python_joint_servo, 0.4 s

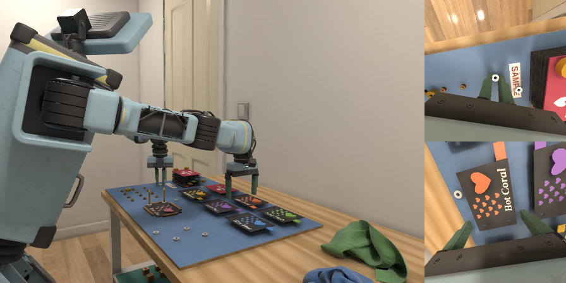R joints 103 2 -86 37 81 -82 -53, 647 -75 40, 0 1 -100, -100 1 0, 106. L joints 103 55 -97 106 79 -76 -60, 471 290 23, 0 1 -100, 92 -39 -1, 14. Torso joints 426. Base. Camera -22 -947 358, 52 85 -11, 85 -52 1
right.servo_j([1.791, 0.028, -1.507, 0.651, 1.405, -1.437, -0.931])
right.gripper.move(0.106)
left.servo_j([1.797, 0.953, -1.701, 1.842, 1.372, -1.333, -1.052])
left.gripper.move(0.014)
torso.move(0.426)
base.move(0.000, 0.000, 0.000)

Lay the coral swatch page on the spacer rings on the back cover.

right.servo_j([1.778, 0.012, -1.509, 0.622, 1.398, -1.427, -0.948])
right.gripper.move(0.096)
left.servo_j([1.796, 0.952, -1.702, 1.840, 1.372, -1.332, -1.053])
left.gripper.move(0.000)
